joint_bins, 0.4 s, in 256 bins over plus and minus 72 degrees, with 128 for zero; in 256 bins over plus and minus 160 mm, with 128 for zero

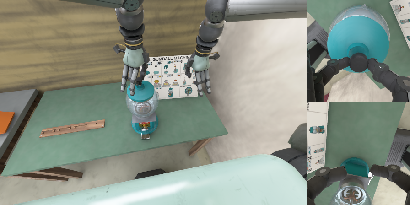R joints 134 41 -132 106 -71 27 -46, 520 -277 338, 1 0 -100, -97 -24 -1, 33, tips 0 -26 129, 23 98 133, 0 24 131, -23 100 132. L joints 132 4 -117 90 -66 43 -46, 510 -16 395, -2 -1 -100, 75 -66 -1, 23, tips 0 21 144, 23 -84 143, 0 -19 146, -23 -78 144. Torso joints 732. Base. Camera 125 -13 731, 59 -10 -80, -17 -99 0

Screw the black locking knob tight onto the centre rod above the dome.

128 128 128 128 128 128 128 66 128 128 128 128 128 128 128 128 128 128 128 128 128 128 128 128 128 128 128 16 128 128 128 128 128 128 128 128 128 128 128 128 128 128 128 128
